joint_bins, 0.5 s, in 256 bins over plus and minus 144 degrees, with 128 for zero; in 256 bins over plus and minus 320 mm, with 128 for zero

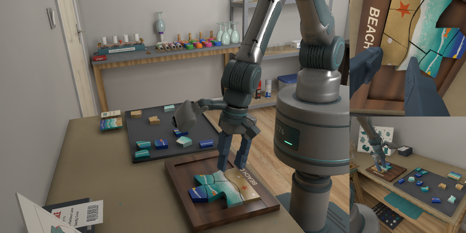R joints -28 34 106 -12 29 128, 553 251 59, 21 0 -98, 98 0 21, 39. Torso joints 90. Base. Camera 856 878 515, -25 -88 -40, -95 30 -8

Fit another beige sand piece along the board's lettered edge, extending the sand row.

138 127 129 146 128 71 111 128 128 128 128
